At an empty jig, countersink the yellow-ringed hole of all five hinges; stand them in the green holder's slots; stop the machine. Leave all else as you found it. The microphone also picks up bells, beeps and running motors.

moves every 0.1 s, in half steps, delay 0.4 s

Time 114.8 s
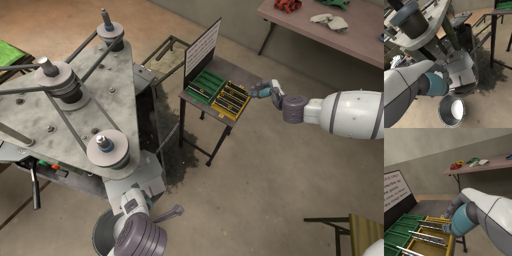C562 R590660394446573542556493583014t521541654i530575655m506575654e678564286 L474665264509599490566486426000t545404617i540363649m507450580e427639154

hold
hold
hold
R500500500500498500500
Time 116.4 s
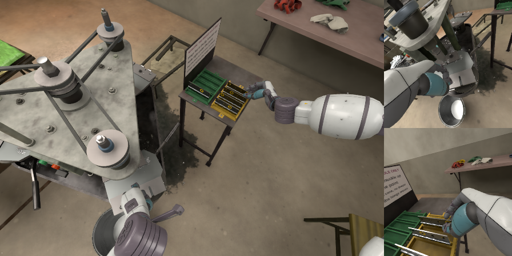C562 R587665396446573542555493583009t521543654i530573655m506573655e679573289 L474665264509599490566486426000t545404617i540363649m507450580e427639154

Rt501505498i500497498m500500499
Rt501512495i499493496m500498498
Rt502520492i499489495m500496497
Rt502520492i499488495m500495497
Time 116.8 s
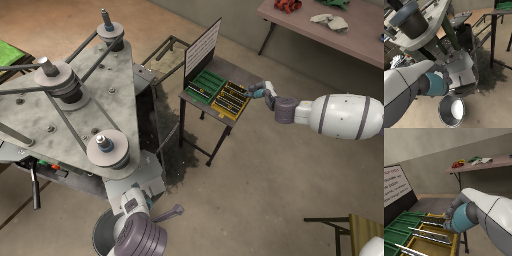C562 R587665396446573542555493583000t521548654i530568656m506567655e679573289 L474665264509599490566486426000t545404617i540363649m507450580e427639154

Ri500487495m500494497
hold
hold
hold
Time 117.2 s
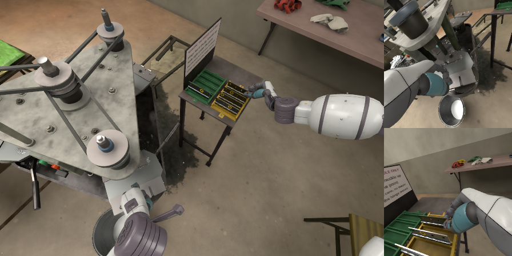C562 R587665396446573542555493583000t521550653i529568654m506567654e679573290 L474665264509599490566486426000t545404617i540363649m507450580e427639154

hold
hold
R500496500
R501480501
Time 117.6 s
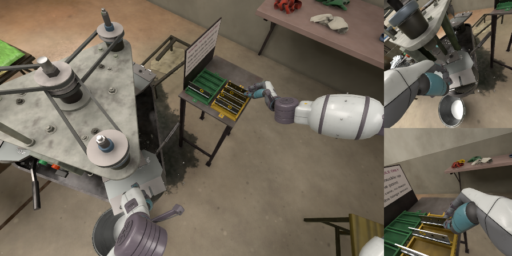C562 R587665396446573542555493583000t521550653i530567654m506567654e679573290 L474665264509599490566486426000t545404617i540363649m507450580e427639154

R503460500
R507432496
R509410492
R510396487
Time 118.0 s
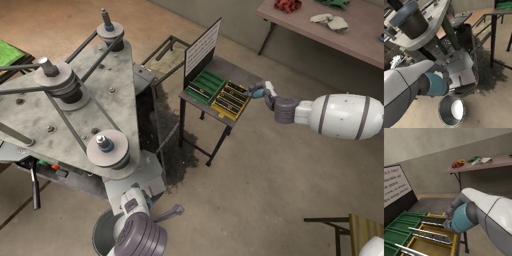C562 R587664397446573542555493583000t521550653i530567654m506567653e679572289 L474665264509599490566486426000t545404617i540363649m507450580e427639154

R507396482497498500500
R489420460486492503500
R469450435475488505500
R453480418466484505500e458400466
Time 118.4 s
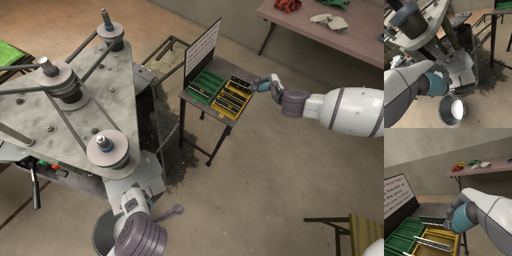C562 R588647395447573542555493583000t521550653i531567654m506567653e680563282 L474665264509599490566486426000t545404617i540363649m507450580e427639154

R448494416465482504500e445400473
R445502416463482505500e444414480
R444504418465482507500e477466489
R440506422463482505500e503506503
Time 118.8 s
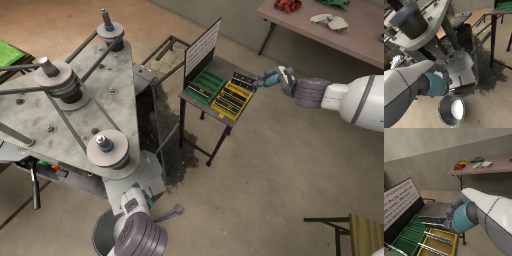C562 R583636383443577527550506587000t521550653i531567654m506567654e676546273 L474665264509599490566486426000t545404617i540363649m507450580e427639154

R434514425462480507500
R426522430462480507500
R417528436463482505500
R413532440463482505500
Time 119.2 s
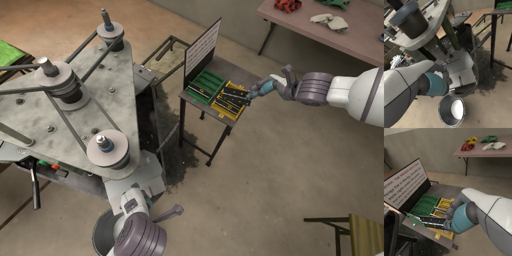C562 R572636366439579502539529587000t521550653i531567654m506567654e670536271 L474665263509599490566486426000t545404617i540363649m507450580e427639154

R411534441463482505500
R411534444462482507500
R410536446463482505500
R408536444463482505500
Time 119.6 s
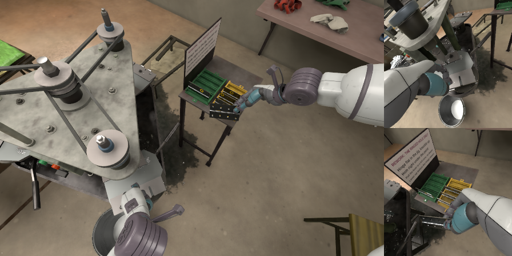C562 R556641351437574475528551581000t521550653i531567654m506567653e670546281 L474665264509599490566486426000t545404617i540363649m507450580e427639154

R408536444465482507500
R410536446465482507500
R413538448465484507500
R417538453463484505500
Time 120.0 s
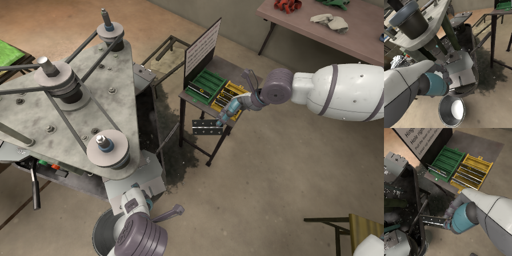C562 R538648339440562450517571568000t521550653i531567654m506567653e665562298 L474665264509599490566486426000t545404617i540363649m507450580e427639154

R418540457463484505500
R424542463465482507500
R427544468465482507500
R432544474465482507500
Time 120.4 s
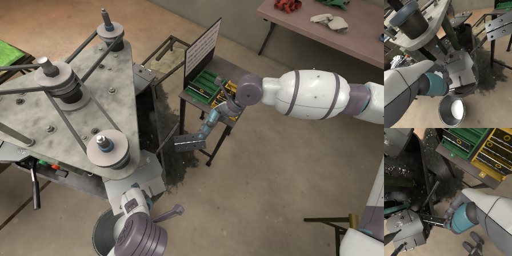C562 R520655327445545430507587549000t521550653i531567654m506567653e655586313 L474665264509599490566486426000t545404617i540363649m507450580e427639154

R435548480463484505500
R439548484463484505500
R444548485465484507500i499486494m501495498
R448544487469486505500
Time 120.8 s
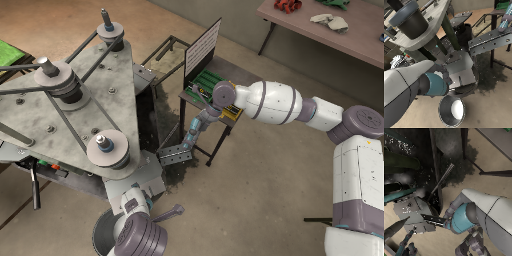C562 R505663320453523415499596527000t521550653i531567654m506567653e641622322 L474665264509599490566486426000t545404617i540363649m507450580e427639154

R455538488473488504500
R468526490480490503500
R479518493487494504500
R490508499494498503500
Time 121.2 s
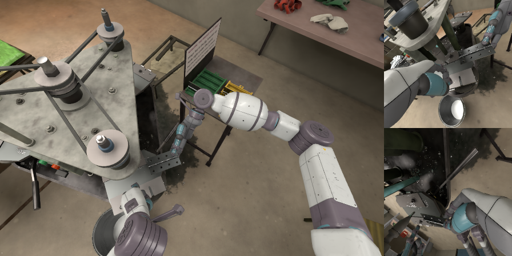C562 R494672316463500407494600502000t521550653i531567654m506567654e623646322 L474665264509599490566486426000t545404617i540363649m507450580e427639154

R496502499
R500498500
hold
hold
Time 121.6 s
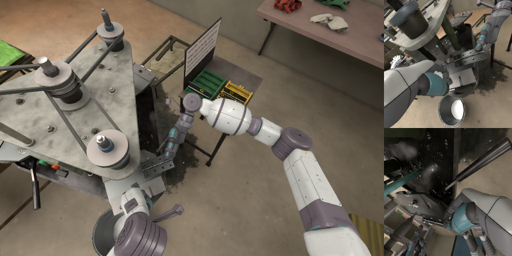C562 R489676314467489406493599491000t521550653i531567654m506567654e615654321 L474665264509599490566486426000t545404617i540363649m507450580e427639154

hold
hold
hold
hold
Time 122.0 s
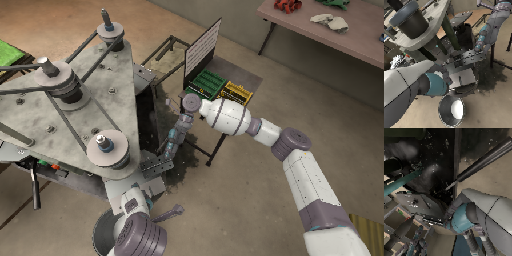C562 R489676314467490406493599492000t521550653i531567654m506567654e615654321 L474665264509599490566486426000t545404617i540363649m507450580e427639154

hold
hold
hold
hold
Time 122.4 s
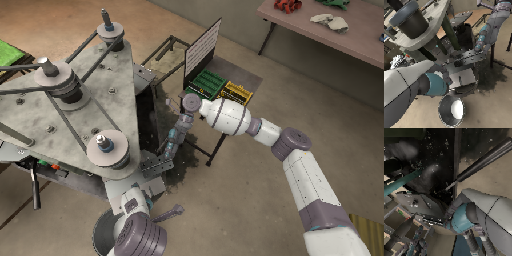C562 R489676315467490406493599492000t521550653i531567654m506567654e615654321 L474665264509599490566486426000t545404617i540363649m507450580e427639154

hold
hold
hold
hold
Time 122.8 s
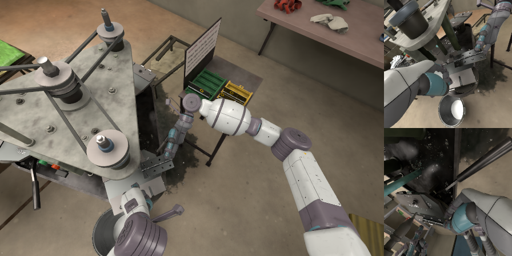C562 R489676315467490406493599492000t521550653i531567654m506567654e615654321 L474665264509599490566486426000t545404617i540363649m507450580e427639154

hold
hold
L501500501
R496502499503496497500 L513504507503502503500
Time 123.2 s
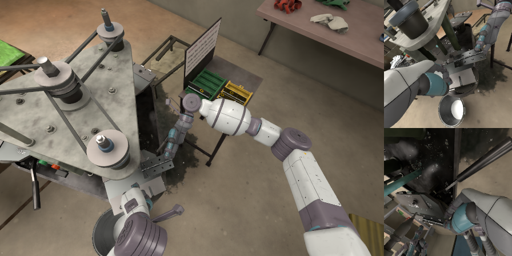C562 R489676315467490406493599492000t521550653i531567654m506567654e615654321 L474665264509599490566486426000t545404617i540363649m507450580e427639154

R494504497507494493500 L527510516507506504500
R490506496510492490500 L548516531511510509500
R492508497510492490500 L563522541517512511500
R494512497507494493500 L577528550520516514500e524518547
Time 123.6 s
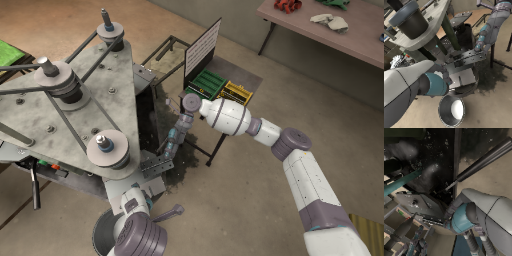C562 R489676314468491406494599492000t521550653i531567654m506567654e614654321 L474665264509599491566487426000t545404617i540363649m507450580e427639155

R496520499 L580530550520516514500e525518548
R499522499 L579526551521516513500e527518550
R500522500 L576526549521516513500e528522545
R500514500 L562524540517514511500e525520537
